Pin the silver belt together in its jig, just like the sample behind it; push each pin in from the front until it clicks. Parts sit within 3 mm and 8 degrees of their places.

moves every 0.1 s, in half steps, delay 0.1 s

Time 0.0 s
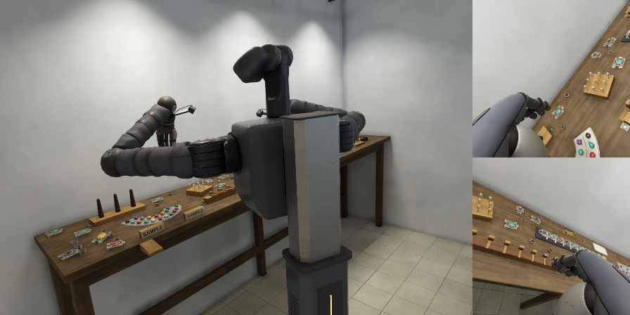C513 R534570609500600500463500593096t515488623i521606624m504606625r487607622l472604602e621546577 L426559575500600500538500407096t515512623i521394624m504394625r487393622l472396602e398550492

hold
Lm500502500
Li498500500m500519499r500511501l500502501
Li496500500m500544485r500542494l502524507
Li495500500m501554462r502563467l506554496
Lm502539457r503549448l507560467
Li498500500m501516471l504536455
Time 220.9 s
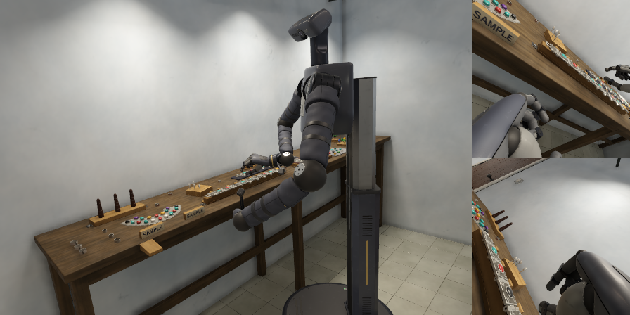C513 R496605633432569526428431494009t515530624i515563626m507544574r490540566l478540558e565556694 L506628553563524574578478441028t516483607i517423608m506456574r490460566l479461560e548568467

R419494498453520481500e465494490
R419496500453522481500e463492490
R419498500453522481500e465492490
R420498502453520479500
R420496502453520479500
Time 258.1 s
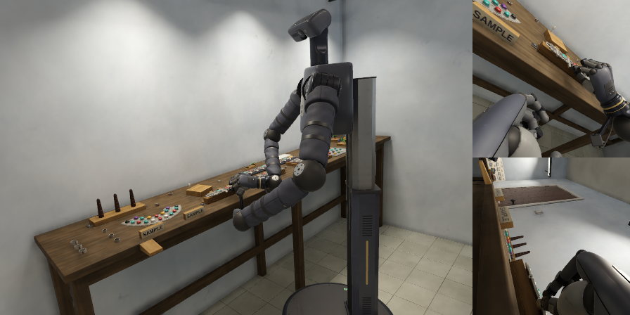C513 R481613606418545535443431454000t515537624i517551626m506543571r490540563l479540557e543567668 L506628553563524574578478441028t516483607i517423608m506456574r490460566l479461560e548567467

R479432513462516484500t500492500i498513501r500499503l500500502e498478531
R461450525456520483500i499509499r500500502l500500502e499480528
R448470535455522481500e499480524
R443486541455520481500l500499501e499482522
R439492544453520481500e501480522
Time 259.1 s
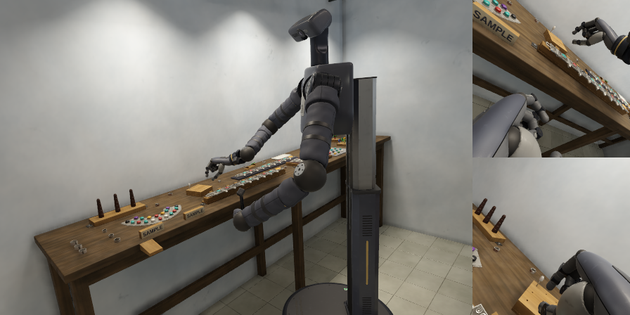C513 R453605625450587502419453536009t515530625i515564625m506544574r490540566l478539559e542556680 L506628553563524574578478441028t516483607i517423608m506456574r490460566l479461560e548568467

R439498548455520481500e491480509
R439498548455520481500e489482507
R441498547455520481500e486482504
R445500545456520483500e486482502
R448502540460518485500
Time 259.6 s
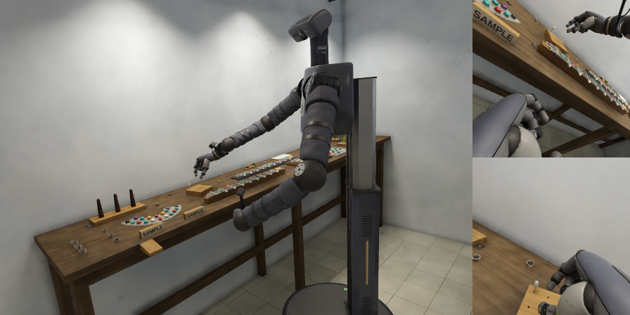C513 R439605635462589475423485562009t515530625i515564625m506544574r490540566l478539559e539551681 L506628553563524574578478441028t516483607i517423608m506456574r490460566l479461560e548567467

R461512529471514489500
R476522517481508492500
R491518509
hold
R502500500500502500500
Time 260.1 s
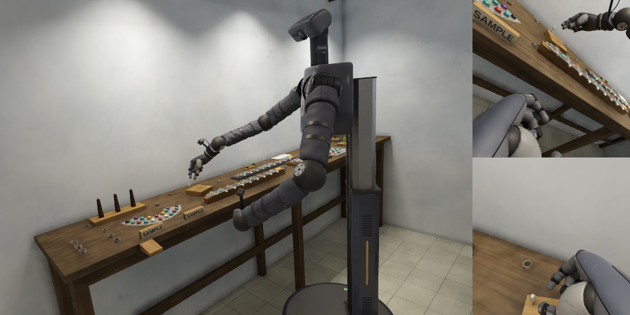C513 R433608639466587464427500568009t515530625i515564625m506544574r490540566l478539559e537551680 L506628553563524574578478441028t516483607i517423608m506456574r490460566l479461560e548567467

hold
hold
R489512489502500498500
R478522481502498496500
R475524479502498496500
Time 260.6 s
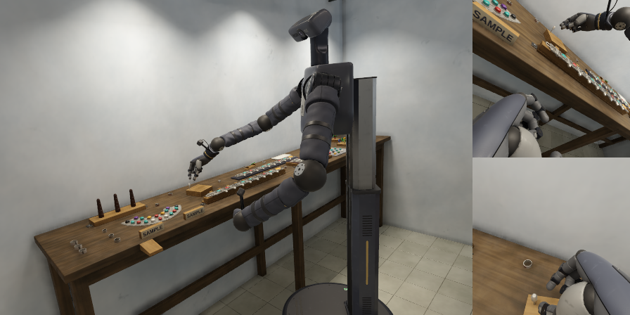C513 R431610637467587464427501568009t515530625i515564625m506544574r490540566l478539559e534551676 L506628553563524574578478441028t516483607i517423608m506456574r490460566l479461560e548568467

R482522484500500496500
R491520491
R496516497t500505500i500496500
R498512500t500506500i500495500
Rt500506500i500494500
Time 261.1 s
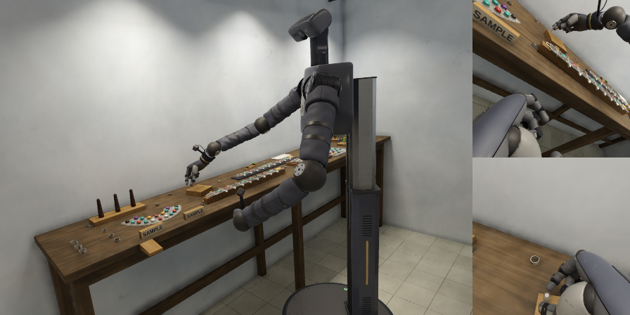C513 R428615635469588464427502568004t515533625i515561626m506544574r490540566l478539559e531553671 L506628553563524574578478441028t516483607i517423608m506456574r490460566l479461560e548567467

R500502500t500505500i501494500
Rt500501500i501494500
Rt501505498i501495498
Rt501510496i501491496m500500497r500501498l501500498
Rt502515495i502488495r500500497
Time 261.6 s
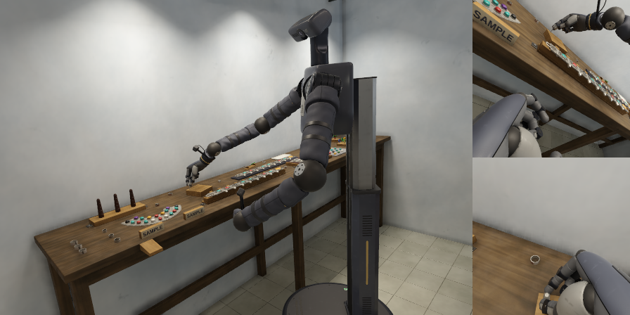C513 R428615635469588464427502568000t515535624i516557626m506544573r490540565l479539559e531553671 L506628553563524574578478441028t516483607i517423608m506456574r490460566l479461560e548567467

Rm500500497r500500497l501501497
Rm500500497r500500497
Rm500500497r500500497l501500498
R500496500m500500497r500500497l500500498
R500478498
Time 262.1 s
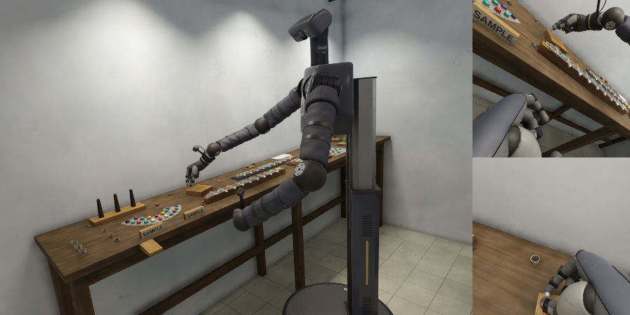C513 R428615635469588464427502568000t515537624i516557626m507544568r490540560l479540555e531553671 L506628553563524574578478441028t516483607i517423608m506456574r490460566l479461560e548567467

R500458498502500500500m500500497r500501497l500500498e496480515
R503440496504498502500e497472523
R511432489511496505500m500500497l500501498
R530444468526488511500m500500497r499501498
R548464450540482515500
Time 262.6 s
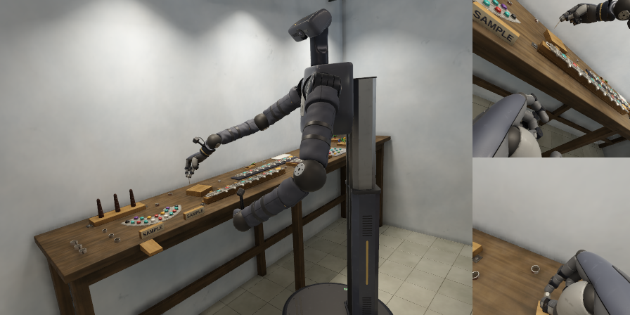C513 R432600631465590474423489563000t515537624i516557626m507544564r490541557l479541552e532548676 L506628553563524574578478441028t516483607i517423608m506456574r490460566l479461560e548567467

R561484438547480519500
R563496438549478520500m500501499r500502499l500501499e503514492
R563502438551478520500e498514486
R563502438551478520500e495518478
R565504438551478520500e495520472
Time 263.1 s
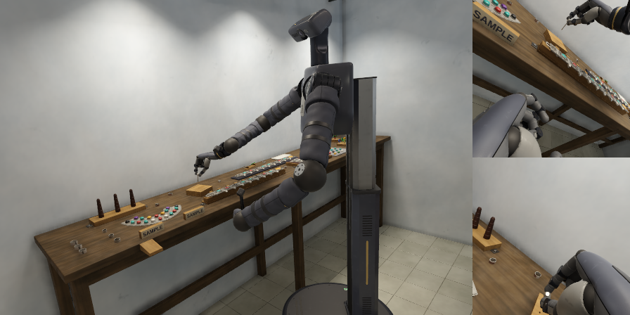C513 R449599615450586508419450533000t515537624i516557626m507545562r490543556l478542551e532552673 L506628553563524574578478441028t516483607i517423608m506456574r490460566l479461560e548568467

R565504440551478520500e494518470
R563504440549478520500e492518467
R563506440549478520500e489518463
R563506440551478520500e489518461
R564506442551478520500e491518459
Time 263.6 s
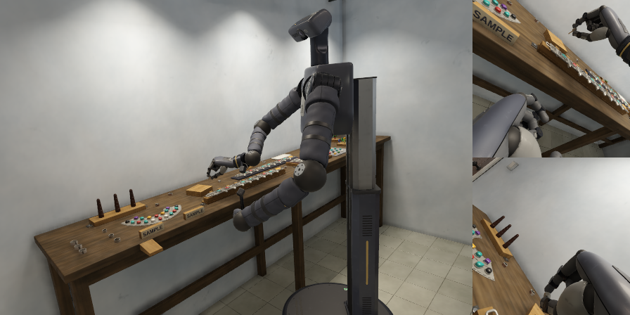C513 R466599600431565532429431488000t515537624i516557626m507545562r490543556l478542551e530557664 L506628553563524574578478441028t516483607i517423608m506456574r490460566l479461560e548568467

R564512442549478520500e493518455
R562520446549480520500e494518452
R555544453544482517500e504530451
R544568460536484514500e529550458
R525582477521490508500e551562470
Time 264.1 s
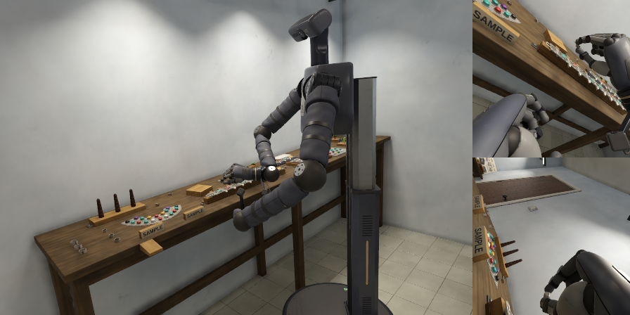C513 R478607588417539540445432452000t515537624i516557626m507545562r490543556l478542551e531565652 L506628553563524574578478441028t516483607i517423608m506456574r490460566l479461560e548568467

R511582493508496503500e558558479
R502562502e547542486
R497540506e527522493
R493520509
R491508509
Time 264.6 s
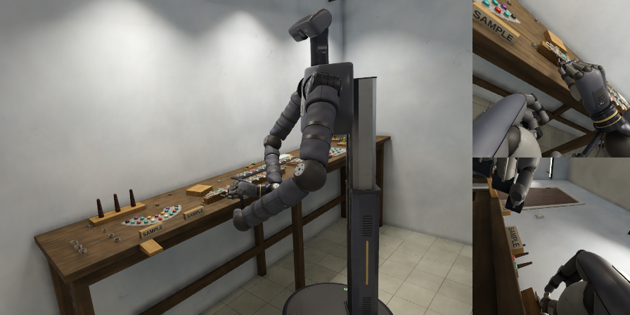C513 R479622588416537540447433448000t515537624i516557626m507545562r490543556l478542551e541574648 L506628553563524574578478441028t516483607i517423608m506456574r490460566l479461560e548567467

R491502509
R491500509
hold
hold
hold
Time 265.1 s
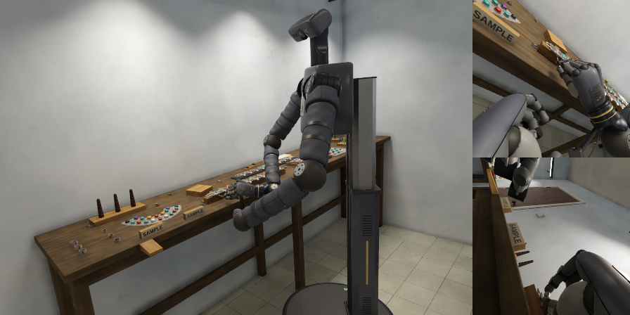C513 R477622590416537540446433448000t515537624i516557626m507545562r490543556l478542551e541574649 L506628553563524574578478441028t516483607i517423608m506456574r490460566l479461560e548567467

R498498502500496500500
R497496506500494500500
R495498509500494500500
R495500507
R495500507
R493498507
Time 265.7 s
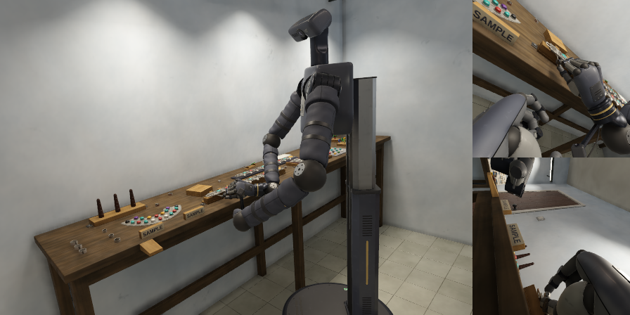C513 R476622591414537536448433446000t515537624i516557626m507545562r490543556l478542551e540572652 L506628553563524574578478441028t516483607i517423608m506456574r490460566l479461560e548567467

R493498507
R495500505
Rt503512496i502487495
R500500502
hold
